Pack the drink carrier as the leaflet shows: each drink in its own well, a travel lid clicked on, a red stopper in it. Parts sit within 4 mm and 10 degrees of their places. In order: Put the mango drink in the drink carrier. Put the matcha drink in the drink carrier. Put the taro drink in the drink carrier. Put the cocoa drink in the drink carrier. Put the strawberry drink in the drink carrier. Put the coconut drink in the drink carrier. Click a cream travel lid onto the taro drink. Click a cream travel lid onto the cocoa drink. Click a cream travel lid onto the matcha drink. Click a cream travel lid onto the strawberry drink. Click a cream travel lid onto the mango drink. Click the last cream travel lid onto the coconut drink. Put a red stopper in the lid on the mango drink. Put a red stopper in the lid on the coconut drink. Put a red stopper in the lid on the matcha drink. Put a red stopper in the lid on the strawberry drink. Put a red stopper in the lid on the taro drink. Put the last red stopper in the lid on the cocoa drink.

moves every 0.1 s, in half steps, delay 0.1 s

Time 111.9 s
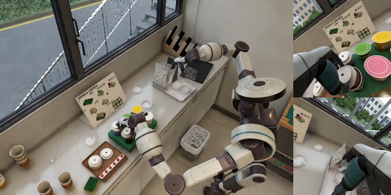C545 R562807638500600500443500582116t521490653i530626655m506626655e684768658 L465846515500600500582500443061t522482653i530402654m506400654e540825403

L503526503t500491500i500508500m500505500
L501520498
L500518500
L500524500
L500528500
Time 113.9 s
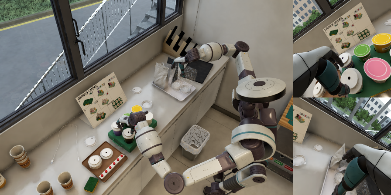C545 R563807638500600500443500582116t521490653i530626655m506626655e684768658 L461839513500600500582500443073t520489654i530396655m506396654e538821404

L411514447
L410526446
L414544450
L422560456e498502509
L431578461
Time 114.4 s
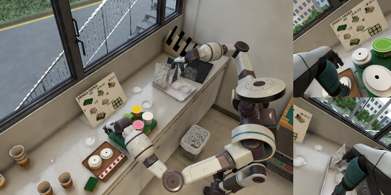C545 R562807638500600500443500582116t521490653i530626655m506626655e684768658 L438846500501600500582499442075t521490653i530394655m506394654e537819406

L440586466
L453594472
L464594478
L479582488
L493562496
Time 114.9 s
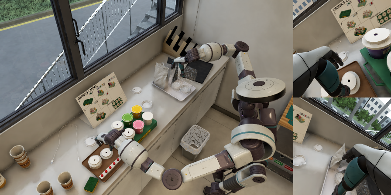C545 R562807638500600500443500582116t521490653i530626655m506626655e684768659 L425868493501600500582499443075t521490653i530394655m506394654e538825412

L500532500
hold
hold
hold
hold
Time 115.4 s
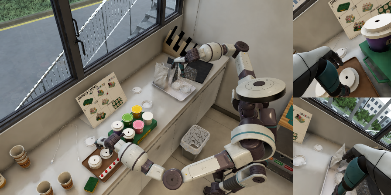C545 R562807638500600500443500582116t521490653i530626655m506626655e684768658 L424874492500600500582500443075t521490653i530394655m506394654e539827412

hold
L496486505
L492474509
L485468521
L482478532
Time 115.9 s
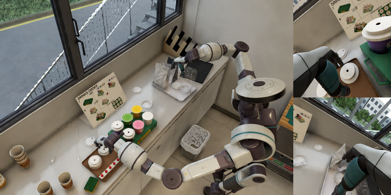C545 R562807638500600500443500582116t521490653i530626655m506626655e684768659 L423871494500600500582500443075t521490653i530394655m506394654e537825414

L480492533
L484514523
L490530512e498500519
L496532505
L499520502
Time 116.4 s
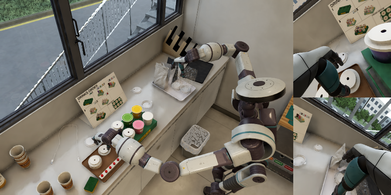C545 R562807638500600500443500582116t521490653i530626655m506626655e684768659 L419872500500600500582499443075t521490653i530394655m506394654e535823422

hold
hold
L500500500
L500504500
L500516500
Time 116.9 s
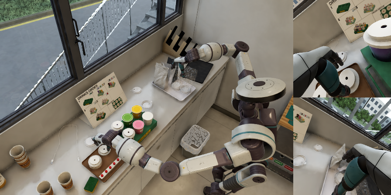C545 R562807638500600500443500582116t521490653i530626655m506626655e684768659 L419874500500600500582500443075t521490653i530394655m506394654e535824422

L500530500
L500538500
L498536499
L501528498
L500520500
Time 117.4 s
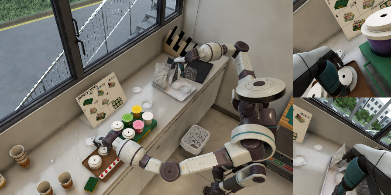C545 R562807638500600500443500582116t521490653i530626655m506626655e684768659 L419882500500600500582500443075t521490653i530394655m506394654e536827424

L500510500
Li499500500
L500510500
hold
Lt500497500i500501500m500502500
